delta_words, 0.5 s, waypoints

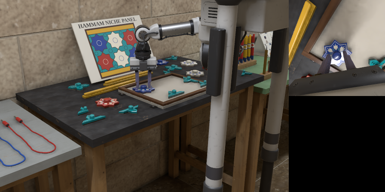R -13 466 1419, 0 100 0, 100 0 3, 38. Base. Camera 504, -1 34 94, 100 2 0

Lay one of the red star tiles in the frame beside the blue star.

R left 54 up 33 near 45 cw 1 open 6
